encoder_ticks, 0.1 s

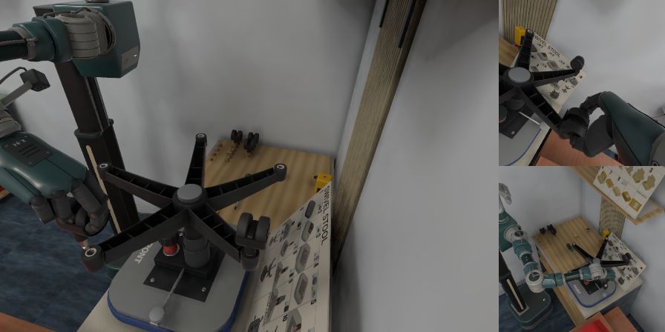R joints 83 111 -79 80 105 -60 -23, 324 -684 1130, 0 0 -100, 98 -20 0, 40, tips 16 19 124, 24 74 125, 6 74 125, -10 43 56, -22 41 51. Torso joints 784. Base. Camera 592 -955 1429, -5 82 -57, 100 7 2
2996,3315,1149,2955,3245,1361,1785,40,16,19,124,24,74,125,6,74,125,-10,43,56,-22,41,51,784,0,0,2048

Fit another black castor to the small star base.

2995,3316,1146,2957,3244,1364,1785,25,20,59,109,22,52,119,5,53,118,-11,42,56,-22,41,51,784,0,0,2048
